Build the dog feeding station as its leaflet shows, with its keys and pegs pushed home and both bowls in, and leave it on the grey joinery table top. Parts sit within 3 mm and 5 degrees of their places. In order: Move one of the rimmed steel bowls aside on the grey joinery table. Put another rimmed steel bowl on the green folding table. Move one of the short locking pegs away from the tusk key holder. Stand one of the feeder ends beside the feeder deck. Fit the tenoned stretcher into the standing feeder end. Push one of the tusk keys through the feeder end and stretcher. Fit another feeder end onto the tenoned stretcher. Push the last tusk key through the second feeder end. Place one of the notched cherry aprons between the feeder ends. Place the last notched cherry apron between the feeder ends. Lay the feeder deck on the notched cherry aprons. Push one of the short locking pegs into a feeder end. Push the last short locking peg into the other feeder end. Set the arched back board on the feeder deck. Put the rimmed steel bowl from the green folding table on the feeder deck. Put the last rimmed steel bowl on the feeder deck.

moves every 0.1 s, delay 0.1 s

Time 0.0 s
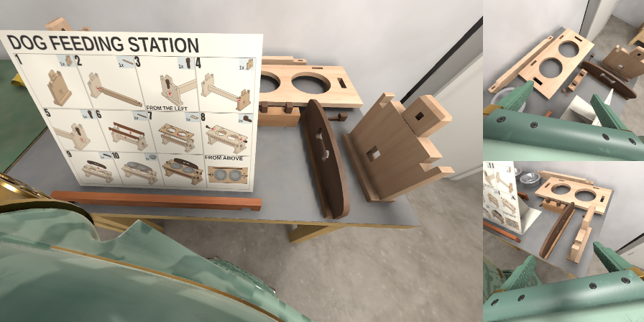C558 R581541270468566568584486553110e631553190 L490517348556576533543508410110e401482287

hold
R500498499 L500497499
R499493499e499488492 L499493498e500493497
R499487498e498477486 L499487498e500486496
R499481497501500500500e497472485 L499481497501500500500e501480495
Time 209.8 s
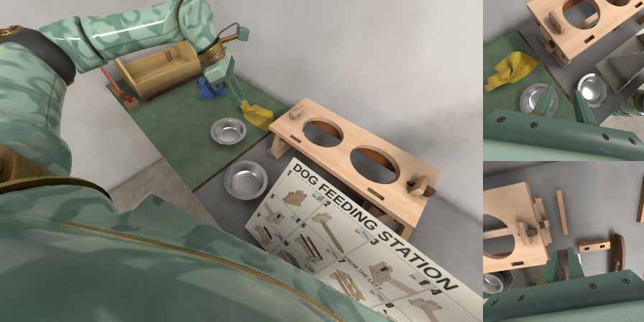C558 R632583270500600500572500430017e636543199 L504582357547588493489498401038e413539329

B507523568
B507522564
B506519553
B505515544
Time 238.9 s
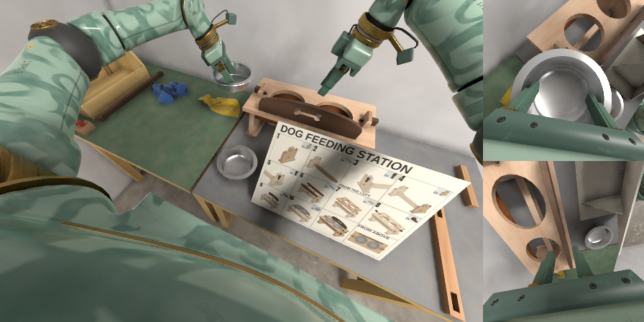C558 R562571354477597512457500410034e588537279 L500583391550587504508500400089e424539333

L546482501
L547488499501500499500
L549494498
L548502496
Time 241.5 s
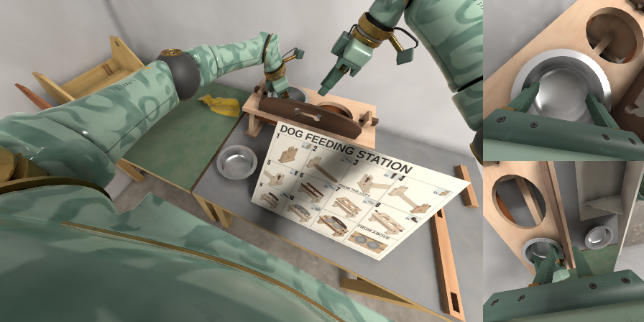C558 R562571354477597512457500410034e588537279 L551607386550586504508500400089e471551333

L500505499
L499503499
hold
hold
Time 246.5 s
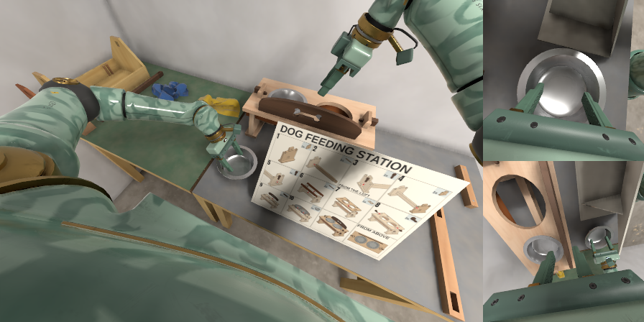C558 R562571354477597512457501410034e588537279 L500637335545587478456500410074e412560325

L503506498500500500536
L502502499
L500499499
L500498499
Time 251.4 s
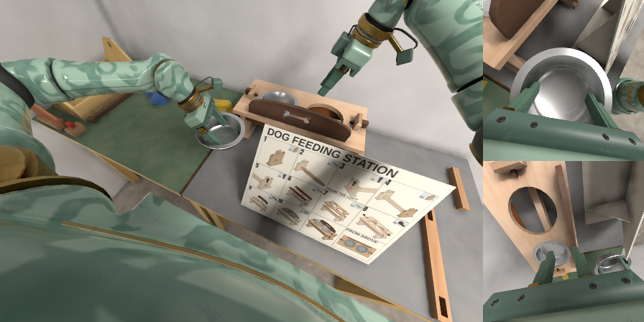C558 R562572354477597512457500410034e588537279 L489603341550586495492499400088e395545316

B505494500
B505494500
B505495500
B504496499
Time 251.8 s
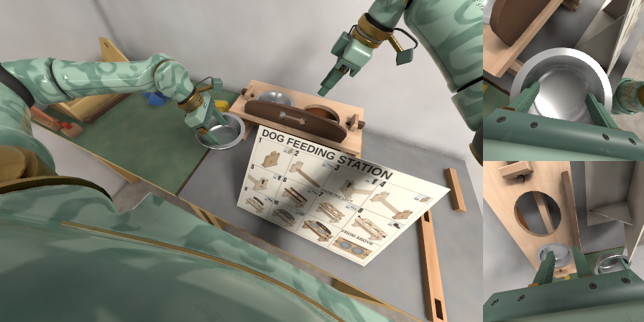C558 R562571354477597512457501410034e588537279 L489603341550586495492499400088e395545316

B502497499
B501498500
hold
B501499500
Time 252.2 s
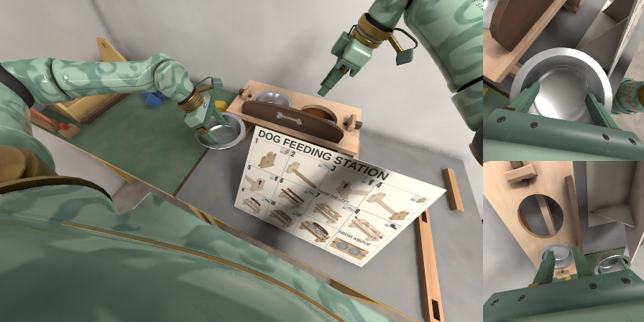C558 R562571354477597512457500410034e588537279 L489603341550586495492499400088e395545316

B502498500
B504496500
B505495500
B506494500
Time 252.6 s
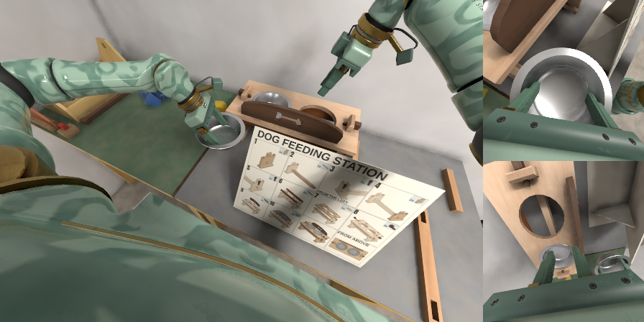C558 R562571354477597512457501410034e588537279 L489603341550586495492499400088e395545316

B506493500
B506493500
B506493500
B505494500
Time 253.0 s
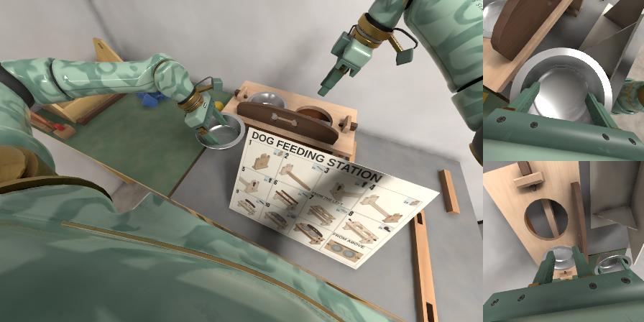C558 R562572354477597512457500410034e588537279 L489603341550586495492499400088e395545316

B504496500
B502498499
hold
hold
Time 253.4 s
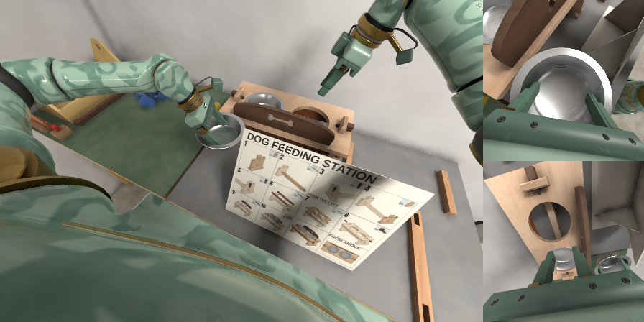C558 R562572354477597512457500410034e588537279 L489603341550587495492499400088e395545316

hold
hold
R504496485 L500485500
R509492469 L501469500500499500500
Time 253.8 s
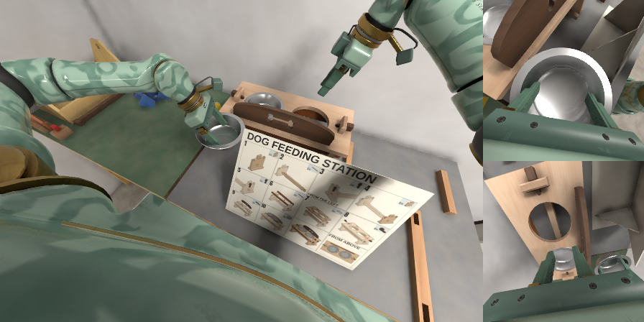C558 R562572354477597512457500410034e588537279 L489603341550586495492499400088e395545316

R513490458 L505458500500498500500
R514489452 L509453501500498500500
R513489453 L519457505500498499500
R512490457 L530464508500497499500
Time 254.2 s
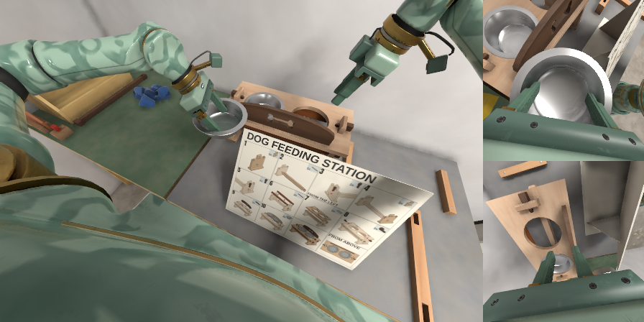C558 R567567336477596513456502410034e609542266 L492584342550586496494499400088e398540319

R510492467 L539476511500497500500
R507494476 L545485512500498500500
R504497485 L547493512500498499500
R502498492 L547498513501498499500e544496521
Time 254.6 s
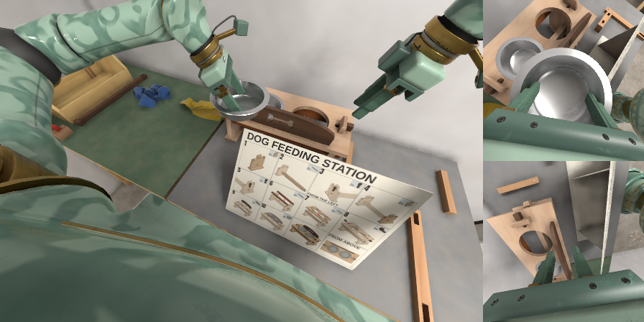C558 R570564324477596513456501410034e615542260 L507575346550586498498499400088e410538327

L548500513501498499500
L549499513501498499500
L548499513501498499500
L548500513501498499500
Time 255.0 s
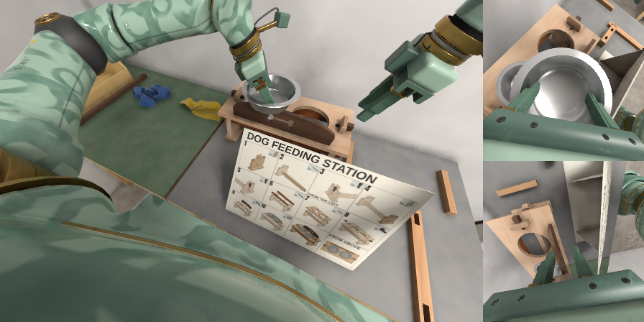C558 R571563322477596512456501410034e616542259 L528574351551586499500499400088e430537335

L547500513500498499500
L548501513500498499500
L548504513501497499500
L546510512
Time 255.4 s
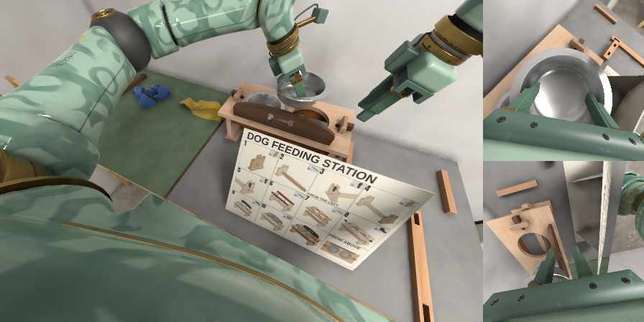C558 R571563322477597512456501410034e616542259 L549574357552586500503498400088e452536338

L537522510501498500500
L526532508501497499500
L513538505
L503537502501498499500
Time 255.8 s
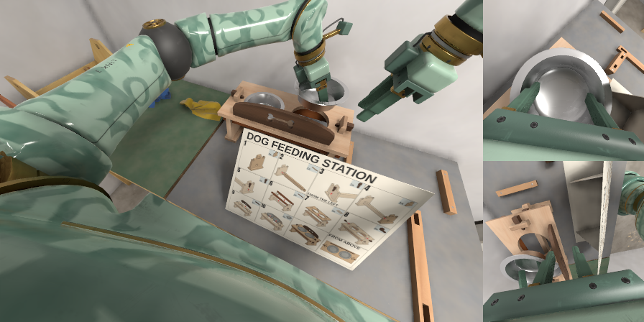C558 R571563322477596512456501410034e616542259 L566583361552586502507499400088e469540335

L499528500
L499518499
L499509500
L499504500
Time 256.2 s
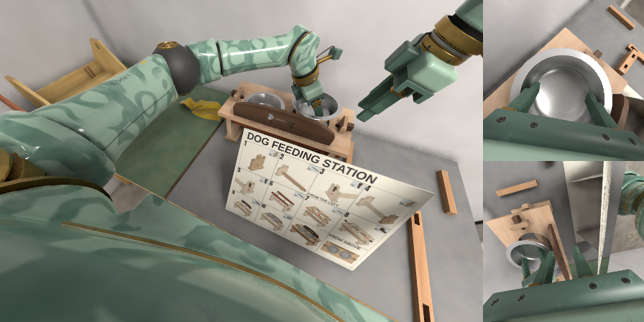C558 R571563322477596512457501410034e616542259 L567595361552585504509499400088e470547334

hold
hold
hold
L499506499
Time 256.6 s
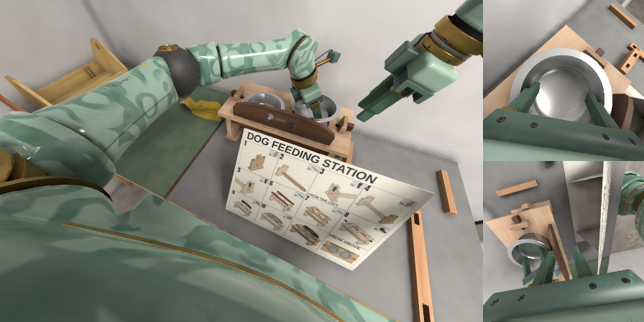C558 R571563322477596512457501410034e616542259 L567596361552585504509499400088e470548334

L499513499500500501500
L499517499
L500518498500500501500
L499517498
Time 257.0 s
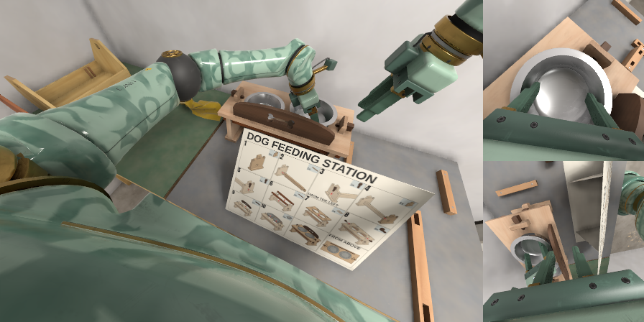C558 R571563322477596512457501410034e616542259 L567602361551586504509499400088e471550333

L499513499
R500499499 L499510500
L500508499
L500505499
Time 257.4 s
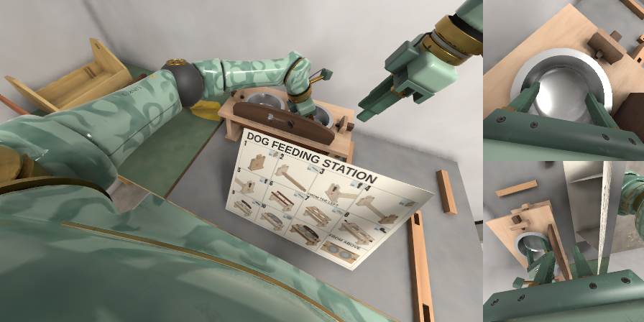C558 R571563322477596512457501410034e616542259 L567608361551586504508499400088e472554333

L500503500
L499501500
hold
hold
L500500499500500500490
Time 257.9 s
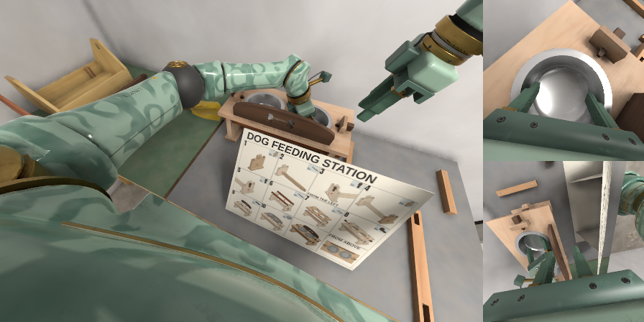C558 R571563322477596512457501410034e616542259 L567610361551586504508500400088e472555332

L500500499500500500490
L500500499500500500497
hold
hold
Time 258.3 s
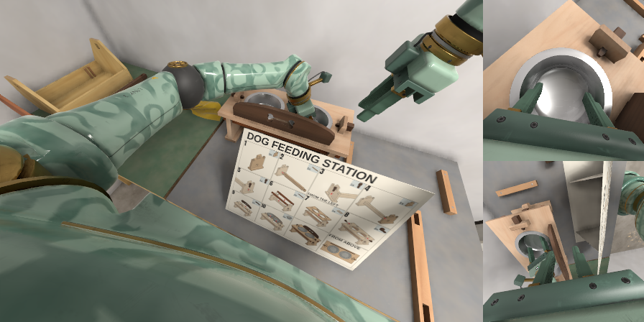C558 R571563322477596512457501410034e616542259 L567610361551586504508500400075e472555332

hold
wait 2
L496493500
L492485499499501500500
L487477499
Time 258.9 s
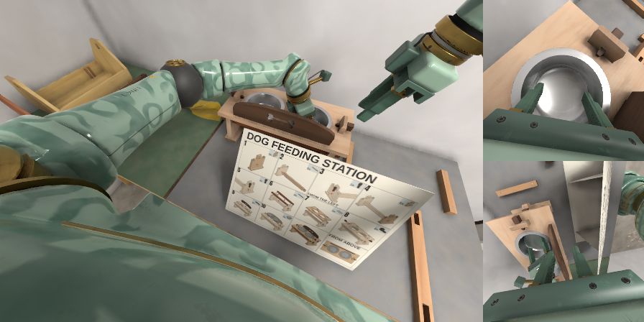C558 R571563322477596512457501410034e616542259 L565607361551586503508499400075e470553333

L485470498
L486462498
L491455499
L496451500
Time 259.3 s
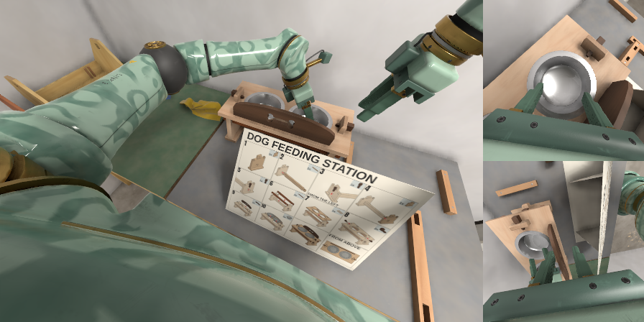C558 R571563322477596512457501410034e617542259 L560594360551586503508499400075e464547336

L499450499
L500449499
L500450500
L500453500
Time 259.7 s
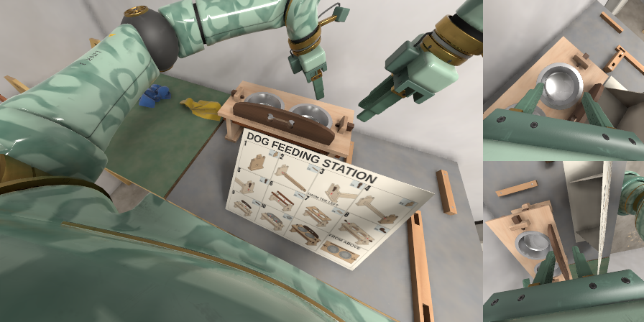C558 R571563322477596512457501410034e616542259 L559572360551586503508499400075e463535336

L500457500
L500466499
L500476499
L500486500
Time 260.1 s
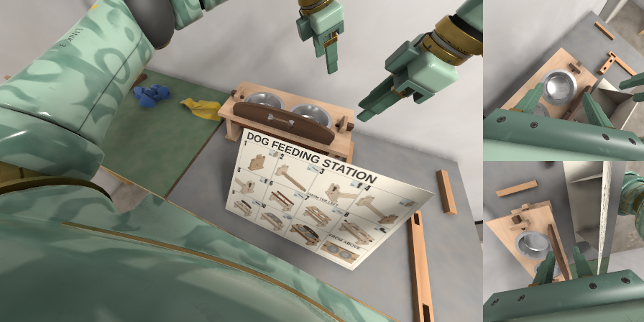C558 R571563322477596512457501410034e616542259 L559555360551586503507499400075e465525335

L500492500
hold
hold
hold
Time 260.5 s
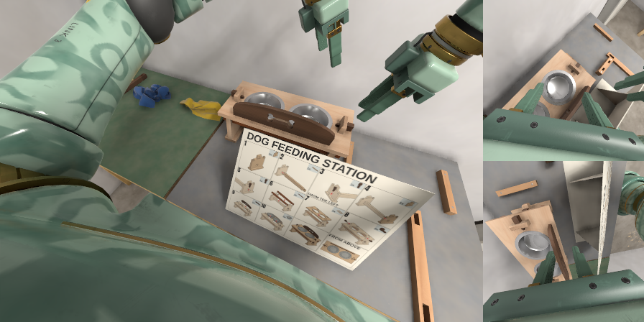C558 R571563322477596512457501410034e616542259 L559552361551586503507499400075e466522334

hold
hold
hold
hold
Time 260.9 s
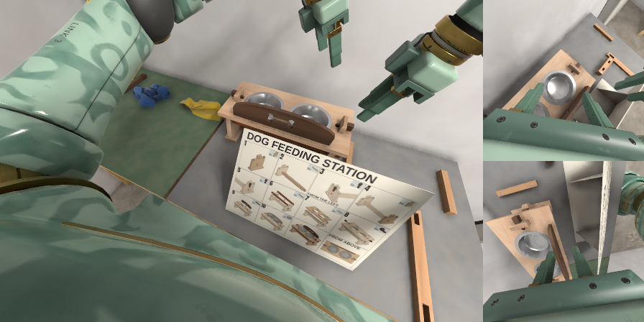C558 R571563322477596512457501410034e616542259 L560552361551586503507499400075e466522334

hold
hold
hold
hold
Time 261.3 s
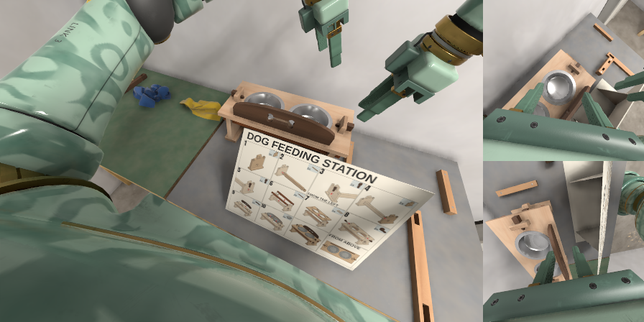C558 R571563322477596512457501410034e616542259 L560552361551586503507499400075e466522334

done
